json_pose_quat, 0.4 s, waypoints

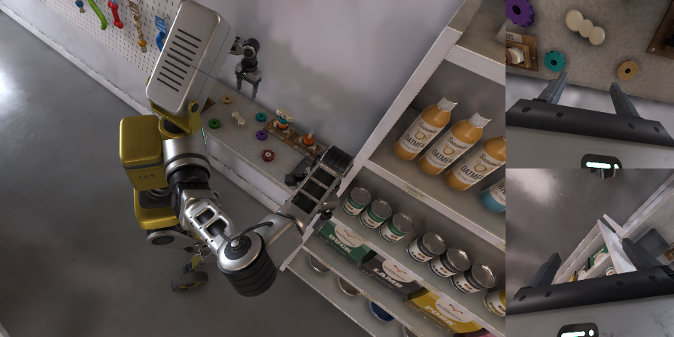R 365 -289 260, 0 0 -100, 0 100 0, 110. L 358 380 118, 0 0 -100, -60 80 0, 76. Base. Camera 53 -572 925, 23 53 -81, 96 -25 11
{"right": {"position": [0.365, -0.289, 0.260], "rotation": [0.000, 0.001, 1.000, 0.001], "gripper": 0.110}, "left": {"position": [0.358, 0.380, 0.118], "rotation": [0.001, -0.316, 0.949, -0.001], "gripper": 0.076}, "base": [0.000, 0.000, 0.000]}

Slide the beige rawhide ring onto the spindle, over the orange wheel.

{"right": {"rotation": [0.000, 0.001, 1.000, 0.000]}, "left": {"position": [0.302, 0.447, 0.080], "rotation": [-0.001, -0.316, 0.949, 0.001]}}
